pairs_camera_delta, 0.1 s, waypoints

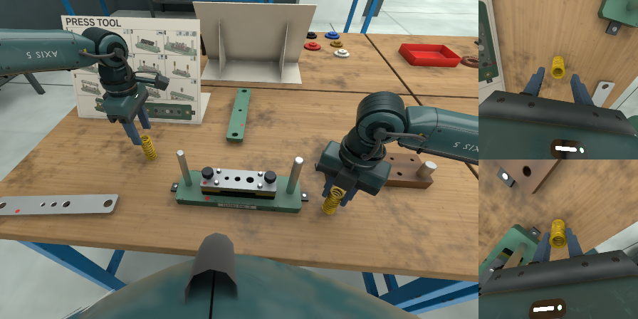R 210 78 487, 0 67 74, 82 42 -39, 28. L -251 -70 573, 0 67 75, -9 74 -66, 52. Base. Head -5 48. Camera 1322, 0 -67 -74

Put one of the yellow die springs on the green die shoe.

R: position x=+0 y=-4 z=-4 rotation rx=+0.3 ry=-0.2 rz=+0.6 grip=-28 | L: position x=+0 y=+0 z=-1 | base forward=+0 left=+0 turn_left=+0.0
